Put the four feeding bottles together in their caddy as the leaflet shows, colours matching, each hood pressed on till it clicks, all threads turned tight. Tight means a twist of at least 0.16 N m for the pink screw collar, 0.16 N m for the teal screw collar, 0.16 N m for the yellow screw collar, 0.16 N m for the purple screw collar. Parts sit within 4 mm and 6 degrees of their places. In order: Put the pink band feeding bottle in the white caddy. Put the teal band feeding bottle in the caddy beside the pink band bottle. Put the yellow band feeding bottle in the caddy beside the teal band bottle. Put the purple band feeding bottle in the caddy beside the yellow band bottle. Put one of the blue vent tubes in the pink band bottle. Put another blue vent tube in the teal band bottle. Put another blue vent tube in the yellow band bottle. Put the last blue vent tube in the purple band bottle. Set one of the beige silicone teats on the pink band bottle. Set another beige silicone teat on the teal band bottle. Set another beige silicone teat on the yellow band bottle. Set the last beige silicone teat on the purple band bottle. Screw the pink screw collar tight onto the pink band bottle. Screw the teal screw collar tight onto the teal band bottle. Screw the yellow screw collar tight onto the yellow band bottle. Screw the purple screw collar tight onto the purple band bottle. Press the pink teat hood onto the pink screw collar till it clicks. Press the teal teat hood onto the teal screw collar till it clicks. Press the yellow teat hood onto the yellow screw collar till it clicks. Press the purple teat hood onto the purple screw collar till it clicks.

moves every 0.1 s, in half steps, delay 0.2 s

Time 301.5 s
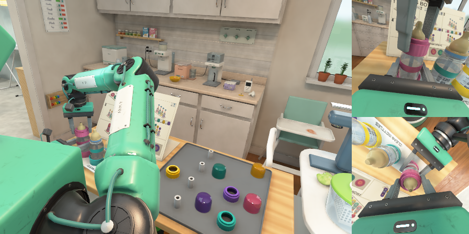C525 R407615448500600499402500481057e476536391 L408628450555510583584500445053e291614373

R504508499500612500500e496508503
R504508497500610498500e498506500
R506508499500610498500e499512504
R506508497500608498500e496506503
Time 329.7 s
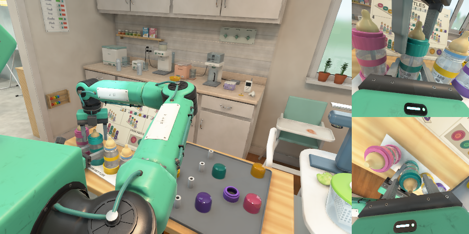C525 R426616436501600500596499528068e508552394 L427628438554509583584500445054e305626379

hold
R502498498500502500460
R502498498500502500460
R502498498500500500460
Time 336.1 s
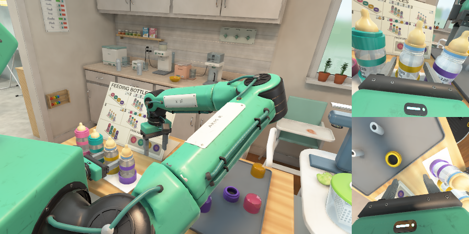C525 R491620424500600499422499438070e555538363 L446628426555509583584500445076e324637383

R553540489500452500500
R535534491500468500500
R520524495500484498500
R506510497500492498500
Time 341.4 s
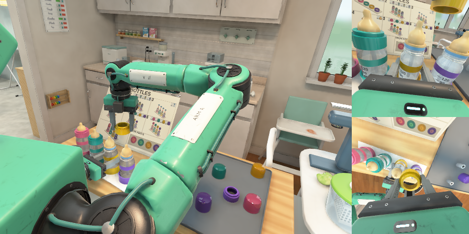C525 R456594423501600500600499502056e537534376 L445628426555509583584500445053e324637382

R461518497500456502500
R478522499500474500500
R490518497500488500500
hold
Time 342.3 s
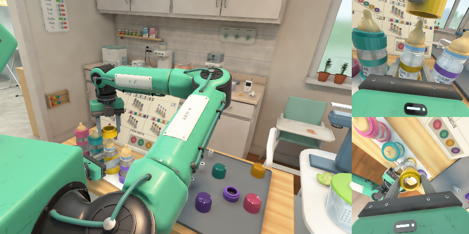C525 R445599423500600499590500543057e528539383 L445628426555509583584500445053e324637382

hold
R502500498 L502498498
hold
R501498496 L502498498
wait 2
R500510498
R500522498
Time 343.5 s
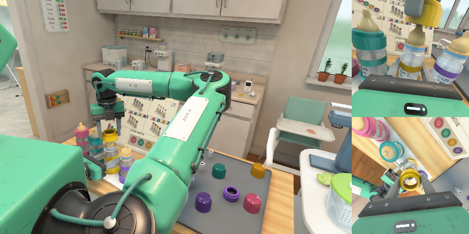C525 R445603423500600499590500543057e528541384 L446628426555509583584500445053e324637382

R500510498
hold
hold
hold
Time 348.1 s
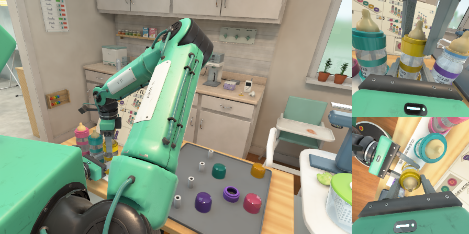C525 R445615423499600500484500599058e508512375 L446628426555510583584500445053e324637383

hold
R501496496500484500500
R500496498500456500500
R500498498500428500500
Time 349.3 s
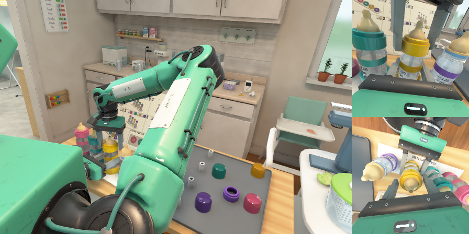C525 R445616424500600499400500500068e519525381 L446628426555509583584500445053e324637382

R500500498500390502500e515532508
R502498498500390500500
R500496498500392500500
R500498498500392502500
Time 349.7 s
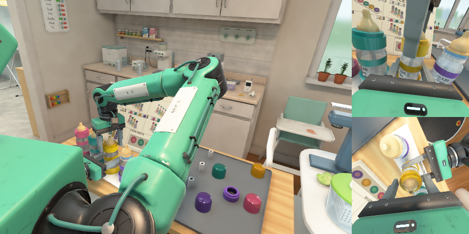C525 R445616423500600499424500435068e522532383 L446628426555509583584500445053e324637382

R502500498500392502500e509526507
R502498498500392500500
R500496498502392500500
R500498498500390500500
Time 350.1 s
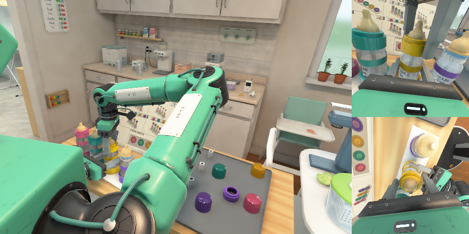C525 R445616423501600499506499400068e525538384 L446628426555509583584500445053e324637383

R500500498500390500500e505522505
R500500498500392500500
R500498498500392500500
R500498498500392500500
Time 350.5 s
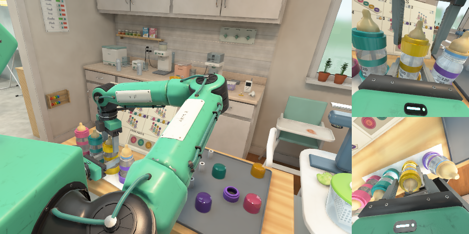C525 R445616423501600500577499436068e527543385 L446628426555509583584500445053e324637382

R500498498500392502500e505520503
R500498498500400500500
R499498496500418500500
R499498496500446500500
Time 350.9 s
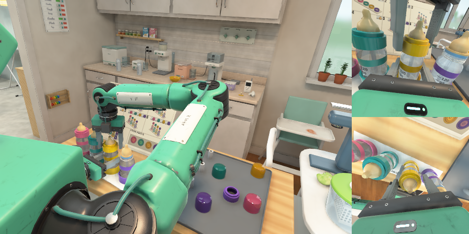C525 R445616424500600500599500511068e528548386 L446628426555509583584500445053e324637382

R500498498500476500500
hold
hold
hold
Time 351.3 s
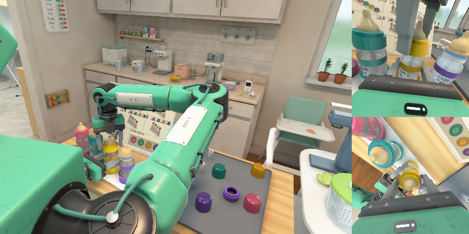C525 R444616423500600499590500543068e528550386 L446628426555509583584500445053e324637382

R502498498500500500460
R502498498500500500460
R502498498502500500460
R502498498502500500490
R500498498500516500490
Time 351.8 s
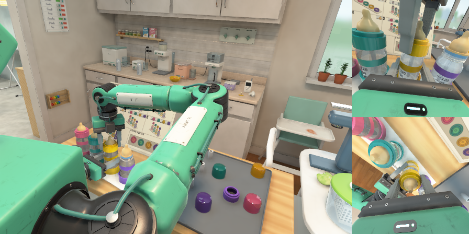C525 R444616423500600499590500543056e528550386 L446628426555509583584500445053e324637383

R500498498500542500490
R500498498500568500500e496486499
R500500498500590500500
R500500498500600500500
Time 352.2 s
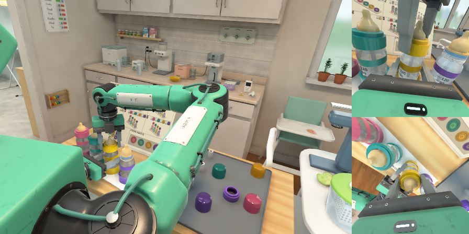C525 R444616423500600499596500530056e528550386 L446628426555509583584500445053e324637383

R500498498500604498500
R500498498500604498500e490480499
R500500498502604500500
R500500498502604500500
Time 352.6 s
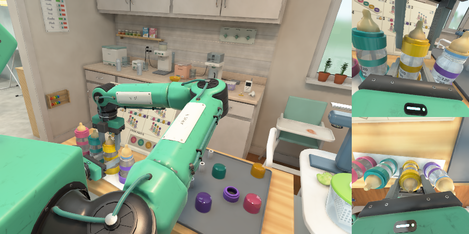C525 R444616423500600499591499460056e527546386 L446628426555509583584500445053e324637382

R500500498500604498500e488478498
R500500500500604498500
R500500500500604498500
R500500500500604498500
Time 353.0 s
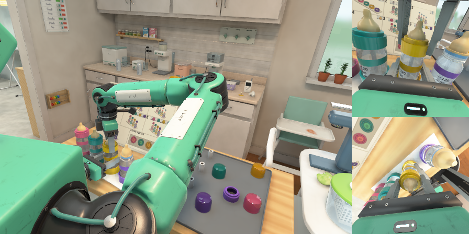C525 R444616423500600499537499407056e526541385 L446628426555509583584499445053e324637382

R500500500500604498500e485474496
R500500500502604498500
R500500500500604498500
R502500500500604498500
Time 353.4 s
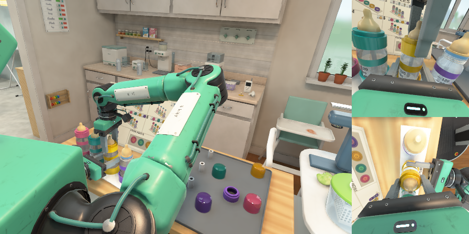C525 R444616424500600499461499408056e524536384 L445628426554510583584499445053e324637382

R502500500500604498500e483472494
R502500500500604498500
R502500500500604498500
R502500500500604498500
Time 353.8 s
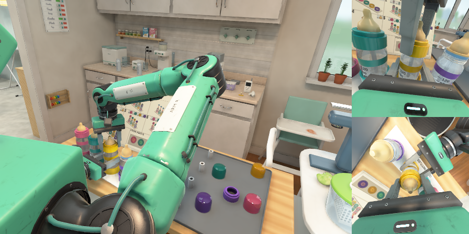C525 R444616424500600499411500453056e521530382 L446628426554510583584499445053e324637383

R504500499500606498500e475468491
R504500499500606498500
R504500499500604498500
R504500499500594498500
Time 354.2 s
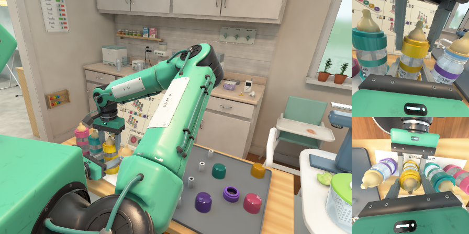C525 R444616424500600499404500529056e517524380 L446628426554510583584499445053e324637383

R504500499500580498500
R502500498500558500500
R500500498500530500500
hold
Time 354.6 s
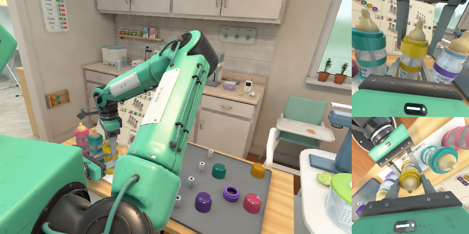C525 R445616424500600499446501584057e512517378 L446628426557509582582499443053e323636383

hold
hold
R500500498500502500514 L502498498502498502523
hold
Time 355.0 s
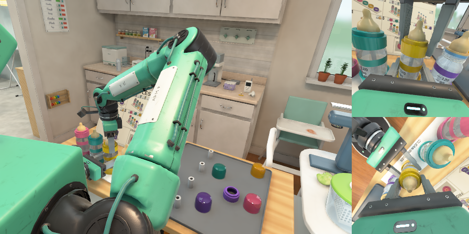C525 R445616424500600499463501593056e511516378 L446628426556509583583499444053e323637382

hold
L500498498500498500500
R501488496 L495498491e496496503
R501472496 L489496479
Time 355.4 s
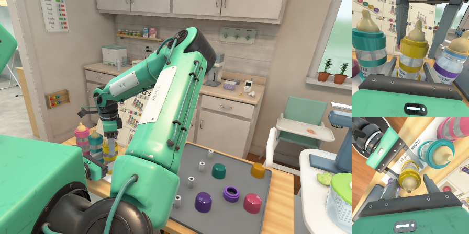C525 R445616424500600499463501593070e511516378 L446628426555509583583500445076e324637383

R502448498 L479494463
R506422497500496500500e511470474 L468492444
R525416493500486500500 L481494436
R550434485500470500500 L518494439
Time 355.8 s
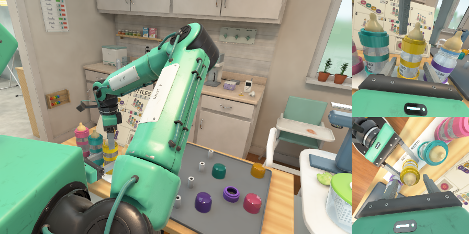C525 R445609424500600499463501593070e512514376 L442627420555509583584500445076e322637381

R572466482500458500500 L549498445e561534502
R586496480500454500500 L566500453
R586514478500452500500 L568500467
R584520477500450500500 L567502485
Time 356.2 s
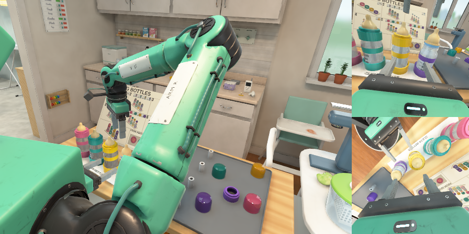C525 R454597421500600499446501584070e523510368 L445627409555509583584500445076e326642378

R582522477500450500500 L558502512e559506518
R582524477500452500500 L547504536e540490525
R582524479500452500500 L532504542e523486521
R582524479500452498500 L520502532
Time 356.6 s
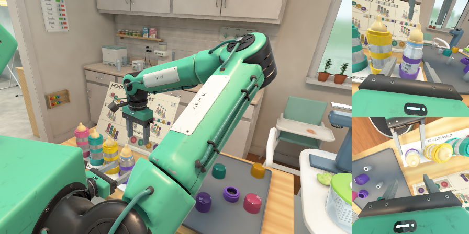C525 R475602416500600500416500555070e540516361 L460627408554509583584500445076e342648379

R582524477500450498500 L510500517
R582522477500450500500
R582522477500450500500e567560455
R582522479500452500500e562562453 L498498498
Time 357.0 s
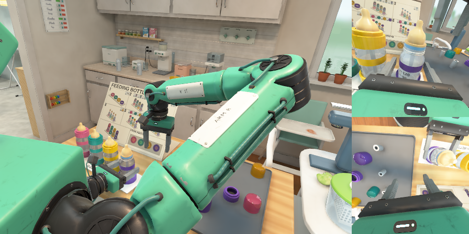C525 R493608412500600499402500520070e556524353 L465628414554509583584500445076e346646382

R582524479500452500500
R582524479500450498500
R582524477500450498500e545552445 L498498498
R580522479500452500500e543560444
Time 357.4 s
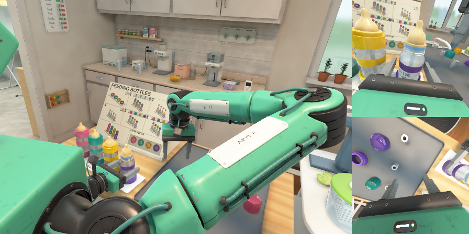C525 R509613408499600499401499489070e570536341 L465628414555509583584500445076e346646382

R582522479500452500500
R582522479500450498500
R582522479502450498500
R582524477500450500500
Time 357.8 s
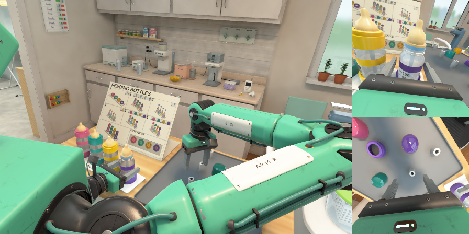C525 R527618403500600499412499453070e579548328 L465628414555509583584500445076e346646383

R582524477500450500500e515526449
R580522479500450498500e514532454
R574522482500454498500e512538458
R564528483500462498500
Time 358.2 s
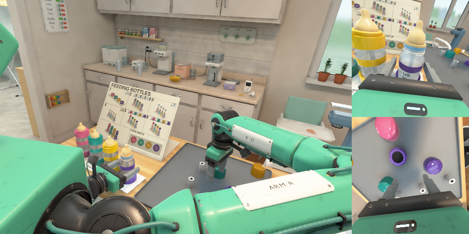C525 R548624398500600499439499421070e584556315 L465628414555509583584500445076e346646383

R549526487500470500500
R529522490500480500500
R513516494
hold
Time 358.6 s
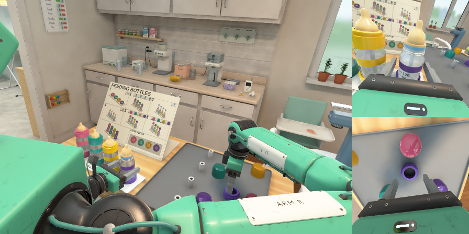C525 R561631394500600499462499408070e586562307 L465628414554509583584500445076e345646382

hold
R498498498502498500500
hold
R498496498500500500500
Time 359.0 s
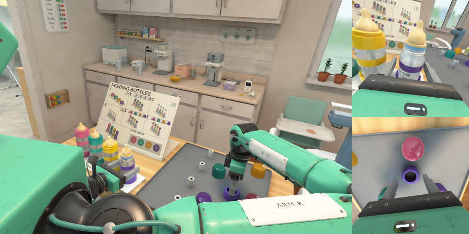C525 R562632394500600499464499407070e586563306 L465628414554509583584500445076e345646382

R498496498
hold
hold
hold
hold
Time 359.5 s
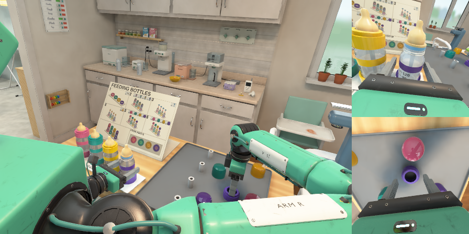C525 R562632394500600499464499407070e586563306 L465628414554509583584500445076e345646382

R496498499 L496498499
R494496499
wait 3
R500508498
R500520498
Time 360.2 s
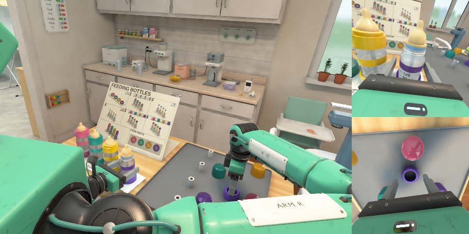C525 R561632394500600499464499407070e586563306 L464628414554509583584500445076e345646382

R500530498
R497536496
R498530498
R498518498
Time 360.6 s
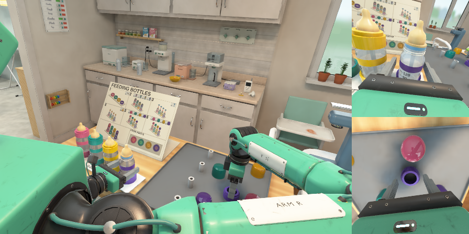C525 R562636394500600499464499407070e586564307 L464628414554509583584500445076e345646382

R498506498
hold
R498498498
hold
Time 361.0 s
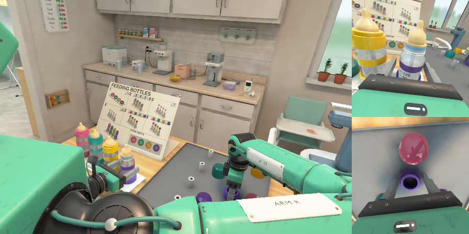C525 R562641394500600499464499407070e586565307 L464628414554509583584500445076e345646382

hold
R498498498500500500460 L498498498500500500460
R498498498500500500460 L498498498500500500460
R498496498500500500460 L498498498500500500460
L498498498500500500460
L498498498500500500490
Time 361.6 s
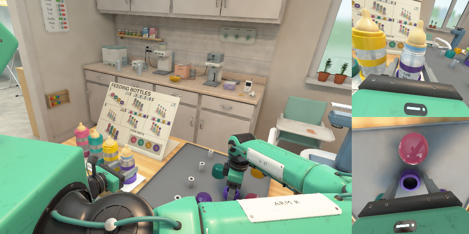C525 R562642394500600499464499407070e586565307 L464628414554509583584500445063e345646382

R498498498500500500460 L498498498500500500490
R498498498500500500490 L498498498500500500490
R498498498500500498490
R498490498500500498490
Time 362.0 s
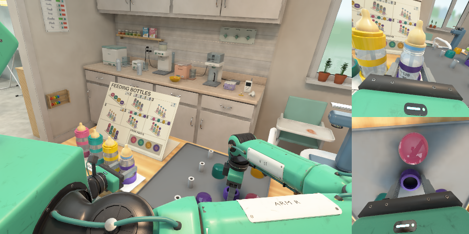C525 R562641394500600499464499407056e586565307 L464628414554510583584500445055e345646382

R496474499500498500500
R484456500500490500500
R464440505500476500500
R443438508500462500500e495472523
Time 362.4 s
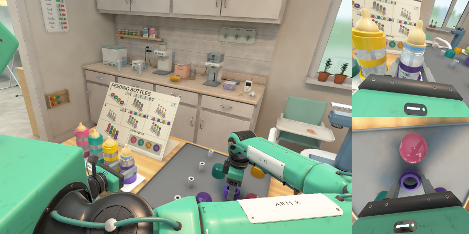C525 R561638394500600499465499406056e586565307 L464628414554510583584500445054e345646383

R427450510500452500500
R421462511500446500500
R419466511500444500500
R421466511500446500500 L498498498
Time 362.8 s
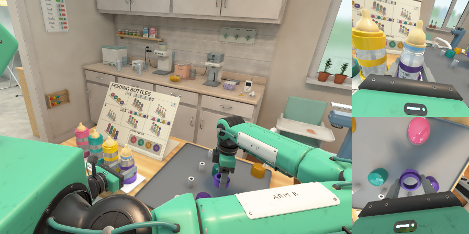C525 R548627396501600499495499400056e585560311 L464628414554510583584500445054e345646383

R418466509500446502500
R418468509498446502500e481472555
R419468511500446500500e478468558
R419466513500446500500e476470558
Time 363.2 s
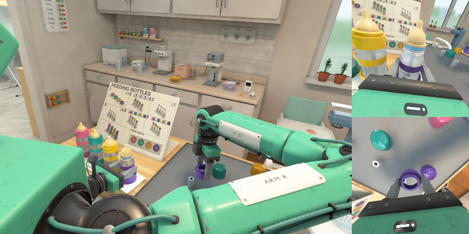C525 R532620399500600499536499407056e582555321 L464628414554510583584500445054e345646383

R419466511500444500500e472470558
R418466509500444500500e468468559
R418466509500446502500
R419466511500446502500
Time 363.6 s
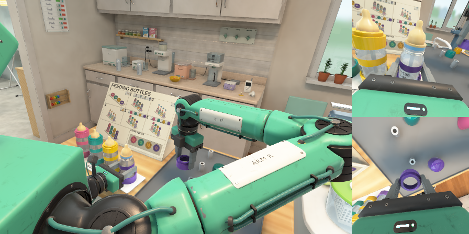C525 R515613402501600499571499429056e577549333 L464628414554510583584500445054e345646383

R419466511500446500500
R419466511500446500500
R421468511500446500500e453474557
R421468511500446500500e451474555
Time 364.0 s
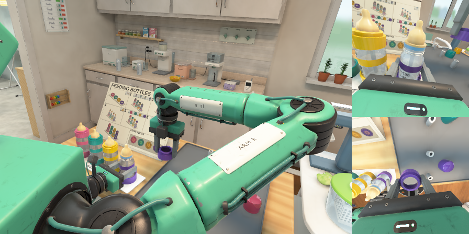C525 R497606405501600500593499463056e570543346 L464628414554510583584500445054e345646383

R419466511500446500500e449480555
R418468509500446502500e449486553
R421470511500446502500e446484550
R427480510500450500500e448490547
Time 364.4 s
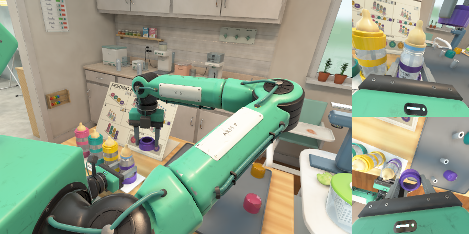C525 R480599408501600500600499504056e559538358 L464628414554510583584500445054e345646383

R436494507500456500500
R454508504500468500500
R474516502500482502500
R488514500502492502500
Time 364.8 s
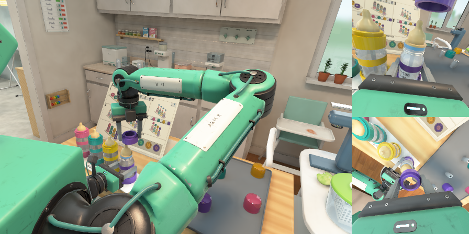C525 R466596410501600499592500538056e548535368 L464628414555510583584500445054e346646383

R496506499
R498502498
hold
hold
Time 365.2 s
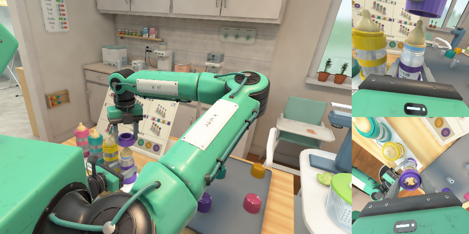C525 R463599411500600500590500544056e546537370 L464628414554510583584500445054e345646383

hold
R498508498
R498520498
R497534496
R497538496
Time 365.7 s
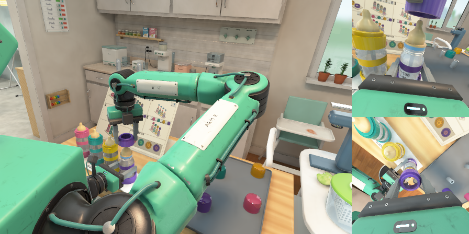C525 R463599411500600500590500543056e546538371 L464628414554510583584500445054e345646383

R498532498
R498520498
R497510496
hold
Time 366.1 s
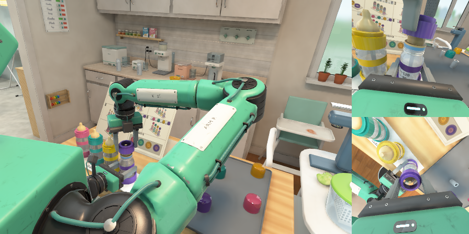C525 R463608411500600500590500543056e546541372 L464628414554510583584500445054e345646383

hold
hold
hold
R500508498e496500503
R500520498
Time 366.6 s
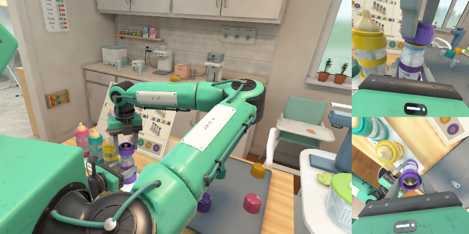C525 R463609411500600500590500543056e546542373 L464628414555510583584500445054e345646383

R500524498
R500520498
R500512498
R500506498
